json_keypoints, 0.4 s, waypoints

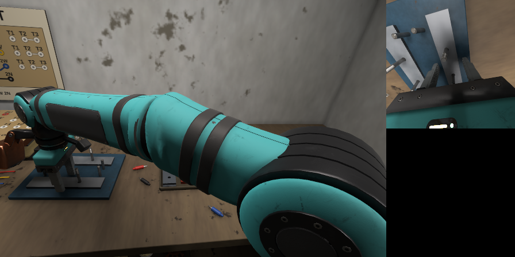R 444 786 35, 0 0 -100, -99 -17 0, 56. Camera 53 405 465, 87 6 -48, 11 -99 7
{"arm": {"points": [444.1, 785.8, 155.3, 481.8, 792.5, 35.4, 407.2, 779.5, 35.1]}}

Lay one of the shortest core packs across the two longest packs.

{"arm": {"points": [461.0, 748.3, 221.2, 498.8, 754.3, 101.3, 423.9, 742.7, 101.1]}}
